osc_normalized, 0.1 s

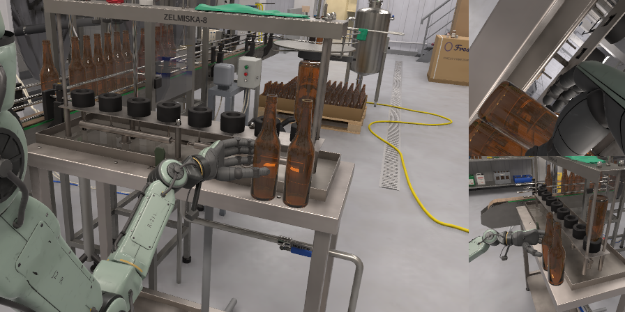R 664 467 83, 97 -26 0, 26 97 -1, 74, tips 19 7 149, 27 100 150, 5 100 150, -16 99 145. Camera 158 -426 498, 41 84 -36, 91 -42 6

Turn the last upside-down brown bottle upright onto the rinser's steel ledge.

[-0.040, 0.020, 0.005, 0.000, 0.000, 0.000, -0.44, 0.006, 0.011, 0.000, 0.000, 0.000, 0.000, 0.000, 0.000, 0.000, 0.000, 0.000, 0.000]
